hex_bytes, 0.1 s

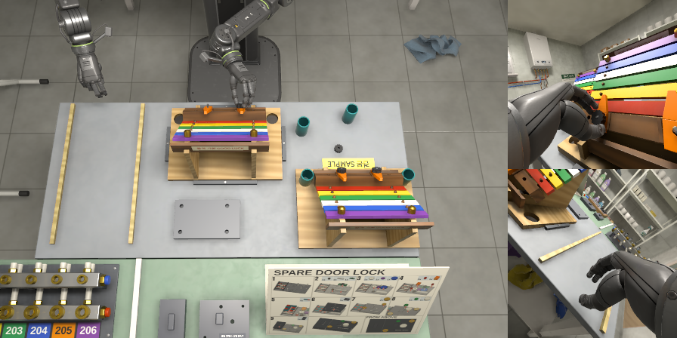R -455 1156 675, 0 100 -10, 20 -10 -97, 30, tips 13 18 104, 20 61 105, 5 61 106, -8 34 56, -18 33 50. L -33 1151 622, 1 64 -77, -67 57 47, 27, tips 13 -19 104, 20 -59 105, 6 -58 105, -9 -34 56, -18 -33 50. Base. Camera 1246, 0 94 34, 100 0 0

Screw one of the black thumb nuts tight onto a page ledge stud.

8008008008008008009FD8008008008008008008008008008008008008008008008107FD804800800800C3E8007757E78018497F47F385C7E88008017E67FB7FD7F1800800800
